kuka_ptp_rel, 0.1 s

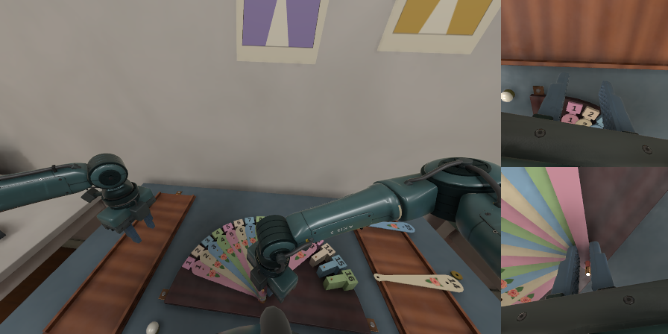R joints 90 15 -110 119 -100 72 -30, 301 -11 59, 1 1 -100, -71 -71 -1, 14. L joints 98 78 -105 119 88 -82 120, 370 343 125, 0 -1 -100, 98 -20 0, 38. Torso joints 392. Base. Camera 117 10 538, 82 10 -56, 11 -99 0

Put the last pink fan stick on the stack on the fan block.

R: PTP_REL {A1 0.02, A2 -0.06, A3 0.05, A4 -0.04, A5 0.06, A6 0.04, A7 0.00}
R: GRIP(28.8)
